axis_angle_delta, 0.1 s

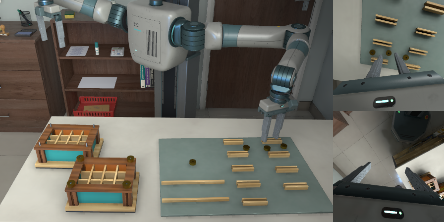R 453 -270 310, 0 0 -100, 0 100 0, 128. L 173 691 74, 0 0 -100, 88 -47 0, 44. Base. Camera 1204 1005 801, -66 -53 -52, -63 77 1

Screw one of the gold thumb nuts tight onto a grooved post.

right position: 0.0 0.0 0.0
left position: 0.1 0.0 -2.1; rotation: -0.47 0.04 -0.88 0.6
base: 0.0 0.0 0.0
